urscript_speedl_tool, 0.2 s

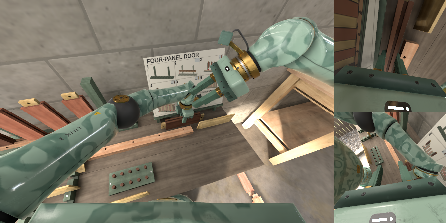R 85 241 247, -70 71 -1, 0 0 100, 43. L 90 537 374, 0 100 1, 26 1 -97, 24. Base. Head 0 51. Camera 600, 0 78 62, 100 0 0

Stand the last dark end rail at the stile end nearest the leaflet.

speedl(in_tool([0.000, 0.000, 0.000, 0.00, 0.00, 0.00]), a=5) # right
rq_move(156) # right
speedl(in_tool([0.000, 0.000, -0.025, 0.00, 0.00, 0.00]), a=5) # left
rq_move(255) # left
set_base([0.000, 0.000, 0.00])
set_head([0.00, 0.00])
